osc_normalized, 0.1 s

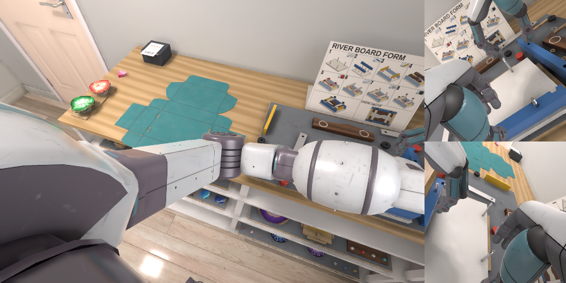R 719 -300 141, 0 0 -100, 15 99 0, 66, tips 22 14 154, 30 101 155, 6 101 155. L 558 -228 122, 2 2 -100, -98 -18 -3, 33, tips 21 -31 153, 30 -85 155, 6 -85 154. Base. Camera 109 38 674, 49 32 -81, 55 -84 0

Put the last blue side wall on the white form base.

[-0.004, -0.026, 0.001, 0.001, -0.001, 0.038, 0.18, 0.000, 0.020, 0.000, 0.000, -0.021, 0.000, 0.000, -0.022, 0.000, -0.033, 0.131, 0.037, -0.003, 0.003, -0.095, 0.45, 0.000, 0.000, 0.000, 0.000, 0.000, 0.000, 0.000, 0.000, 0.000, 0.000, 0.000, 0.000]
